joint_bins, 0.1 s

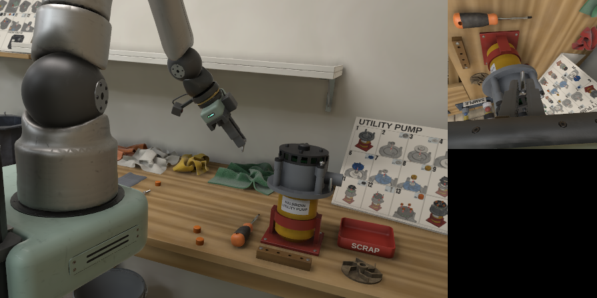R joints -26 19 -22 138 -92 23 -16, 473 -67 240, 44 -45 -77, 88 40 27, 10. Torso joints 582. Base. Camera -325 -480 448, 84 48 -25, 51 -86 7

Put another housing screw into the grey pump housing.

135 124 123 128 129 127 98 0 128 128 128 128
